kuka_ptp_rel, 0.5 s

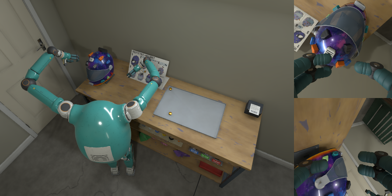R joints 84 51 -66 53 -37 86 35, 557 -132 1001, -24 80 -56, -87 8 49, 45, tips 0 -32 130, 12 30 131, -12 30 130. L joints 115 90 -81 93 -65 69 120, 549 303 1203, 47 -34 -81, 8 93 -35, 34, tips 0 26 129, 12 -25 130, -12 -25 131. Torso joints 469. Base. Camera -665 -395 2211, 62 5 -79, 2 -100 -5

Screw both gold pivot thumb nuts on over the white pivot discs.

R: PTP_REL {A1 -0.04, A2 0.03, A3 0.02, A4 -0.06, A5 0.03, A6 0.07, A7 -0.08}
R: GRIP(44.9)
L: PTP_REL {A1 0.07, A2 -0.07, A3 0.00, A4 0.05, A5 -0.07, A6 0.02, A7 0.14}
L: GRIP(34.1)
SET_base({forward 1.8, left -6.8, turn_left -4.66})
